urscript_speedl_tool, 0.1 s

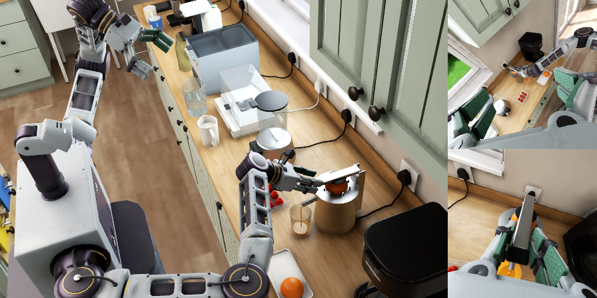R 150 1031 980, 77 58 26, 32 0 -95, 34. L -242 592 1051, 73 64 -25, -38 8 -92, 112. Camera 1257, -8 66 75, 99 12 0

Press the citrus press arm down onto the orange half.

speedl(in_tool([0.000, 0.000, 0.000, 0.00, 0.00, 0.00]), a=5) # right
rq_move(199) # right
speedl(in_tool([0.000, 0.000, 0.000, 0.00, 0.00, 0.00]), a=5) # left
rq_move(0) # left
